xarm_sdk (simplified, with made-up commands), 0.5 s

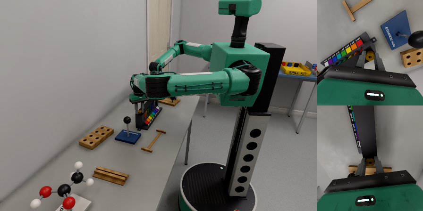R 499 -280 122, 0 -1 -100, 97 -25 0, 26. L 586 -1 122, 0 0 -100, 86 50 0, 26. Base. Camera 447 1095 722, 2 -89 -45, -100 -3 2
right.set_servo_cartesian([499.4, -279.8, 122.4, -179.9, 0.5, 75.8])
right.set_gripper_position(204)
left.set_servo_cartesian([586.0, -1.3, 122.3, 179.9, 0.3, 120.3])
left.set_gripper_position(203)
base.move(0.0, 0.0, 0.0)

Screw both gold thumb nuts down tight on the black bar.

right.set_servo_cartesian([499.7, -279.4, 122.3, -180.0, 0.5, 74.6])
right.set_gripper_position(426)
left.set_servo_cartesian([586.2, -1.1, 122.2, 179.9, 0.2, 120.3])
left.set_gripper_position(427)
